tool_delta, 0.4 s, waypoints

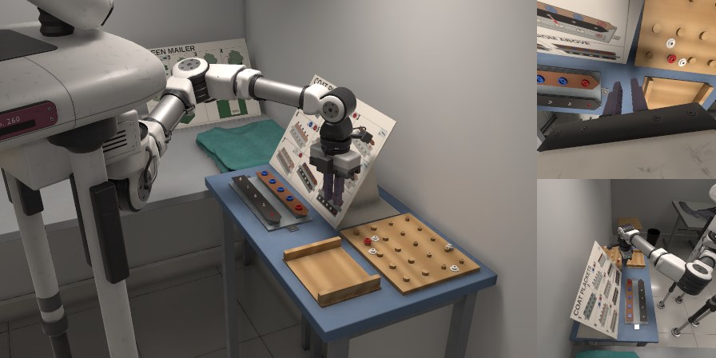R 143 644 1152, 0 100 -1, 70 0 -72, 17. Camera 741, 0 46 89, 100 1 0

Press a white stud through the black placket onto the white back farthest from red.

R529587516500501556500
